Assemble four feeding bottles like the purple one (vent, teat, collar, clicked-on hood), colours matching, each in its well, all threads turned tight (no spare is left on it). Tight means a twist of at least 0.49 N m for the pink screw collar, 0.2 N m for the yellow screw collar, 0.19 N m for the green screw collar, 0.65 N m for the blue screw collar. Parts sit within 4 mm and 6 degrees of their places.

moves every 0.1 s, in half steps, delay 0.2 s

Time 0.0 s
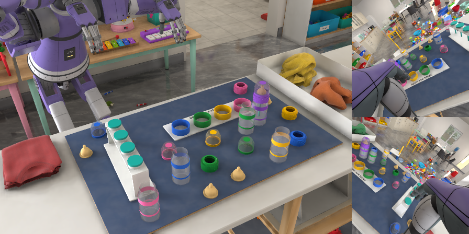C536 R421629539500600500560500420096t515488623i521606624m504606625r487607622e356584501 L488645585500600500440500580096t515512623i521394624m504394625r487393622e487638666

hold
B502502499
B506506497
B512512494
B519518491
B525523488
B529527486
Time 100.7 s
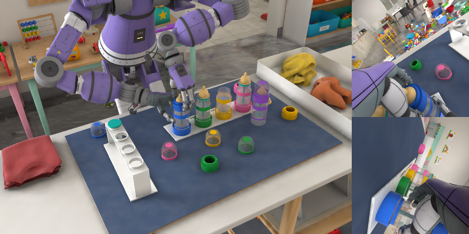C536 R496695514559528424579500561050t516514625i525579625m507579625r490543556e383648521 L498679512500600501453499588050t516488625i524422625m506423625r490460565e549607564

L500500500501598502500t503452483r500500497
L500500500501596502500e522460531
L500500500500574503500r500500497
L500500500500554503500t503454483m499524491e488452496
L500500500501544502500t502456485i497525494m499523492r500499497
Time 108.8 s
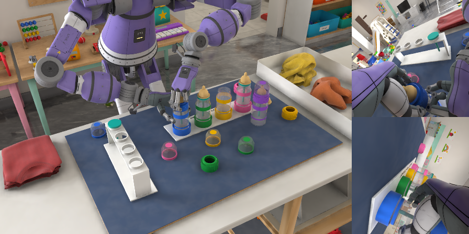C536 R496695514558528423580500560050t516514624i523579625m506579626r490543556e383648521 L497679512501600501549499587048t525485624i523421625m505423625r490459559e564614581

Rt503546483i499474493m499475492 L497502502500528500500t486452482r500499499e495496493
L497502502501526502500t485452481r500499499
L495502503501526502500t483452481r500499499
R500500500500500500500 L500500500500492500500
Rt502545485
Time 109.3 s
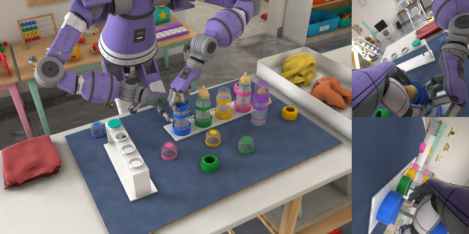C536 R496695514557528423581500559050t516515624i524580626m505580626r490543556e383648521 L497679512500600500573500568047t528485624i521421625m504425624r490458556e564612580

Lt484452481
hold
hold
Rt501524495i499486498m500487497 Lt492474494i501513498m501512497
R500498503t500499500i500499500m500499500 L500498500t501500500i500501500m500501500
Ri500501500m500501500 L500500500t500501500i500499500m500499500
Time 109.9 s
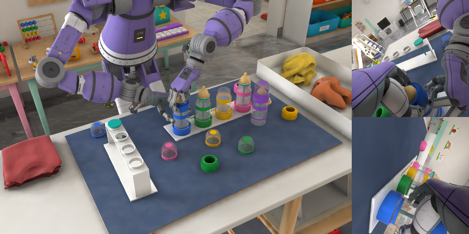C536 R496695514555528421582500557050t516515624i524580626m505580626r490543556e384648521 L497679512500600500569500573048t524485624i522421625m504423625r490457556e564611580

Rt500499500i500501500m500501500 Lt498501500i500499500m500498500
R498498501t500499500i500502500m500502500 L500500503t497501500i500498500m500498500
R497498502t500498500i500502500m500502500 L498494501t498502500i500497500m500497500
R492496510t500491500i500508500m500508499r500499504 L500472500500494500500t495509500i500491500m501491500r500501504
R487492519503500500500t499488500i500512500m501511499r500498506 L501444502500484500500t493511500i501487500m502487500r500501505
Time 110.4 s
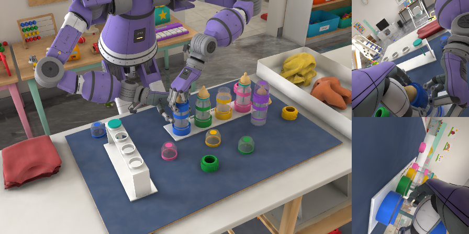C536 R495695514557528422581500559056t516512624i524583626m505583627r490543556e383648521 L497679512500600500570500571054t525489624i522418625m504421625r490457556e564611580

R475482534513500508500t499488500i500513499m501512498r500497507 L508416504500478500500t493509500i501489500m502489500r500501505
R468474545524500517500i500507499m501506499r500499505 L520402511500474500500i501495500m501495500r500501505
R477474533529500521500i499501500r500500504 L551422528500472500500t497501500i501501500r500501505
R488480518531500523500 L580452544502474499500i501503500r500501504e539470580
R495484511532500521500t500501500i500498500 L598478553502474499500t499499500e541484596
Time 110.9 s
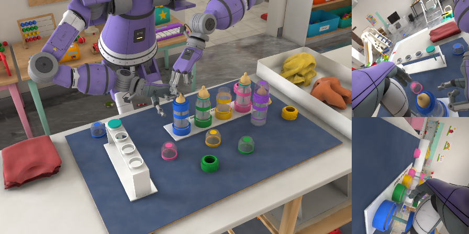C536 R489691522554542427581499559083t515498624i524597625m506596625r490540564e379643521 L501659513500600500556500583079t517500624i523405625m506407625r490459563e567603584

R496486508532500521500i500499500 L602496555500472500500e536502600
R493486507532500521500e525438466 L601506556500472500500e529510604
R495478506532502521500e525430470 L604506557502474499500
R506440491526512513500 L605500556500474500500
R516412477523524506500 L604508557503472500500
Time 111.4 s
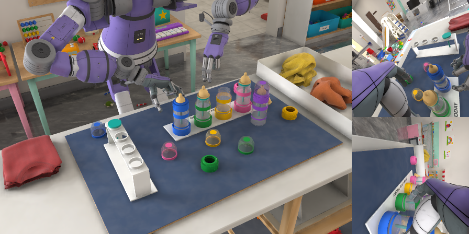C536 R487688526543570443581498559082t515498624i524595625m506596625r490541565e383629512 L528655528501600499533500594077t515499624i524407625m506408625r490460566e577601610

R522398462523534501500 L600506555502474499500
R529404448526540502500 L601504553500472500500
R541442430527540500500 L587504547500472500500
R550484411526540499500e546480485 L563502534502476499500
R551520403526540499500 L534502517502486499500
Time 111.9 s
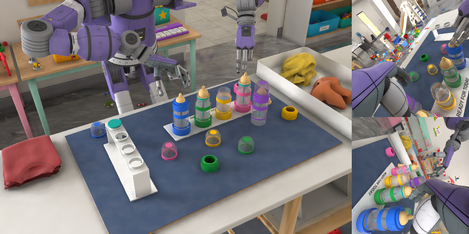C536 R492665516526584453594490533082t515499624i524595625m506596625r490541565e387611508 L556657543500600500507500600077t515499624i524407625m506408625r490460566e578605637

R551544405524540500500
R547558411524542500500
R547564411526542499500
R547566413526540499500e570534495
R545566415524540500500e575530499
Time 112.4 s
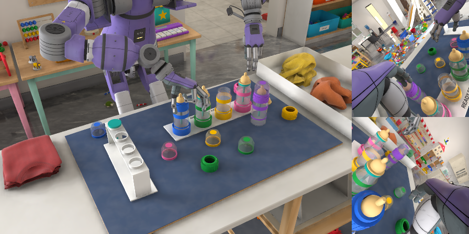C536 R505674491510594468599487492082t515499624i524595625m506596625r490541565e402612504 L562657546500600500499500600077t515499624i524407625m506408625r490460566e577606644

R544566413523542498500e581536504
R542566417523542498500 L500498500500498500500
R534562430524540500500 L500500500
R525550446522538499500
R514530471512524499500
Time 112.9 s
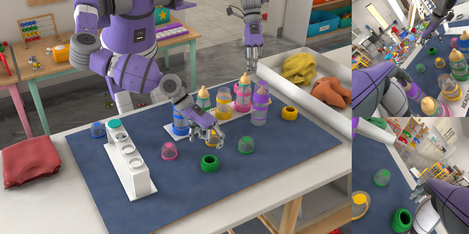C536 R517691469503600491587493452082t515499624i524595625m506596625r490541565e423621504 L562657546500600501498499600077t515499624i524407625m506408625r490460566e577606644

L500500500
hold
R497504500
R499508498501500502500t500505500i500498500m500497500 L497502500499504498500
R499528498502500503500t500511500i500492500m500491500 L479506498493516493500t500495500i500502500m500502499
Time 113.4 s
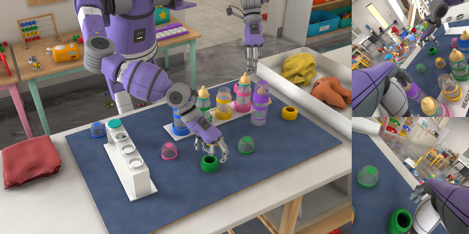C536 R520696464502600498580497440082t515499624i524595625m506596625r490541565e433626507 L562657546500600501498500600077t515499624i524407625m506408625r490460566e577606644

R499548498501500504500t500514500i500488500m500488500 L454510498488532486500t500499500m501501500
R499548498t500514500i500489500m500488500 L432516497485544482500t500495500i500503500m500502500
R499532498501500502500t500512500i500488500m500488500 L419520496482552478500t500501500i499500500m500500501
R500516500t500504500i500492500m500492500 L413522495481554477500i500499500
Ri500499500m500500499 L415522494481554479500i500499500m500499500e504500475
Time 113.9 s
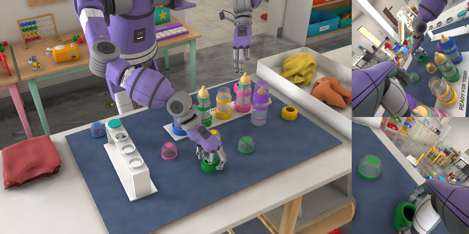C536 R519705463500600500580500439054t515514624i524583625m506582625r490541566e437631509 L551660545511599489525508597071t516496624i524410625m506409625r490460566e577607644

Rt501509499i500498499m500499499r500500497 L415524494481554479500
Rt501513499i499497500m500497499 L418526494479554478500
Ri499495500r500500497 L419536496479554478500
R498502501500496500500t501513499i499492500m500493500r500500497 L426544496481554479500
R498492501500480500500m500493499 L438558495482554478500
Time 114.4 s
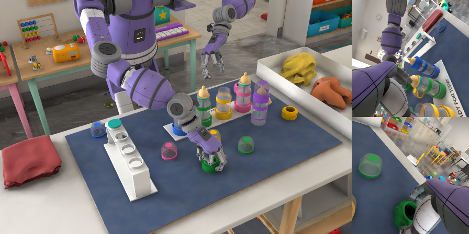C536 R519706464500600500580500439052t515515624i524582625m506581625r490541563e437632509 L528666543519591463572513569074t515497624i524409625m506408625r490460566e578609637

R497478507500462500500r500500497 L449570497481554477500
R499458516500448500500r500501497 L458578500479554478500
R500448527500442500500 L467576501481550479500
R498456528500448500500e488484494 L480552499481526484500
R498470526500460500500m500494499r500501498 L492520496483498490500
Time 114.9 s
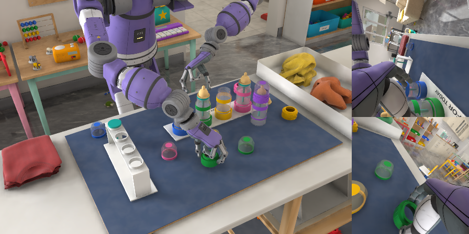C536 R519700466500600500594500467051t515515624i524581626m506580625r490541558e435631508 L513684541512578438597503522074t515497624i524409625m506408625r490460566e578615625

R498474526500466500500 L497508495483486493500
R498476528500466500500 L498508494481482494500
R497470534501456502500 L499510491474478491500
R498462543501444502500 L496512488468474489500
R498458550500438500500 L495514486463470489500
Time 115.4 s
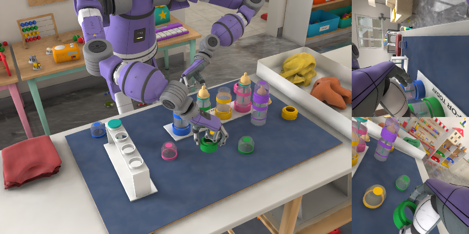C536 R519691474500600499600500504051t515515624i524581626m506580625r490542556e433629507 L511689539521565427597498526074t515497624i524409625m506408625r490460566e576630627

R498458550500436500500 L496516483462472488500e455584519
R498456550501434502500 L508520470462480488500e459568507
R497456548501436502500 L523526452465492485500
R498456553501434502500 L524524454479500488500
R498456553498434501500 L517514466
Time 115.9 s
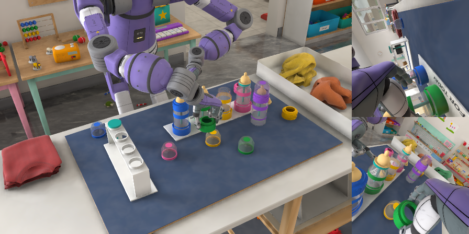C536 R518680487501600500581500559051t515515624i524581626m506580625r490542556e438625508 L513693533544535417588500547074t515497624i524409625m506408625r490460566e566651633

R498456550498438501500e544468511 L510506483499500498500
R497454551501436502500e548466515
R497456551501434502500e548470520 L500500500
R498460550500436503500
R498464553500436503500
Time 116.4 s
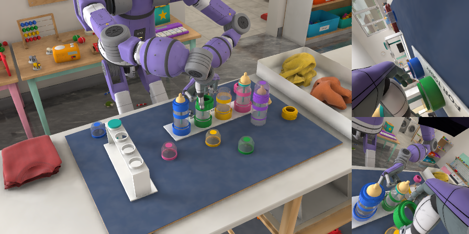C536 R518667501501600500531500595051t515515624i524581626m506580625r490542556e449618511 L516695527545528415588500547074t515497624i524409625m506408625r490460566e563655631

R497470558498436501500
R498480563500436500500
R498494563501438502500e528480519
R498508553501436502500e531472523
R498516538498438501500e532482524
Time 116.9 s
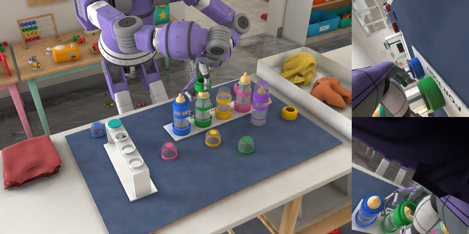C536 R517660517501600500471500596051t515515624i524581626m506580625r490542556e459614516 L516695527545528415588500547074t515497624i524409625m506408625r490460566e563655631

R499512520500462500500
R500506507501486502500
hold
hold
R504520502 L504500495t500498500i500502500m500502500
